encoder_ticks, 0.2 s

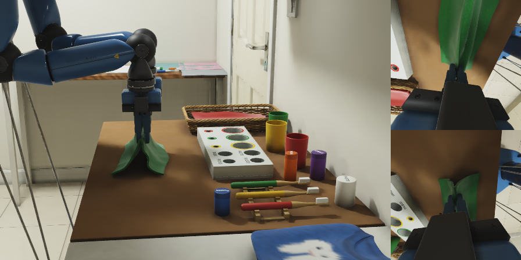R joints 1 -10 110 0 -100 99, 376 -222 90, 0 0 -100, -98 18 0, 10. L joints -38 10 88 0 -98 -62, 408 -45 90, 0 0 -100, -98 17 0, 7. Torso joints 773. Base. Camera 223 -1408 447, 23 93 -27, 97 -24 0
2061,1939,3298,2046,910,3174,10,1610,2161,3049,2049,936,1348,7,773,0,0,2048

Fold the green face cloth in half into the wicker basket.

2060,1937,3321,2045,893,3174,6,1611,2158,3074,2046,918,1347,8,773,0,0,2048
